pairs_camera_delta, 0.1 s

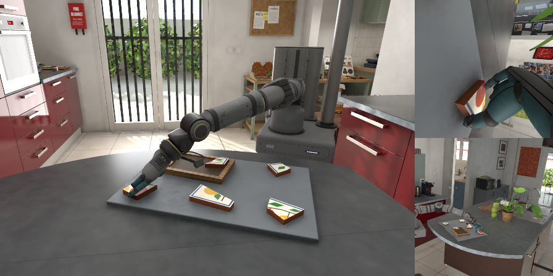R -178 130 720, -61 62 49, -38 32 -87, 37, tips 13 5 105, 12 72 105, 5 36 62. Base. Camera 401, 1 -94 -35

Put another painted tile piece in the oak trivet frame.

position x=+0 y=+0 z=+0 grip=-3 thumb thumb_x=+0 thumb_y=+3 thumb_z=+0 index index_x=+1 index_y=-4 index_z=+0 middle middle_x=+0 middle_y=+0 middle_z=-1 | base forward=+0 left=+0 turn_left=+0.0
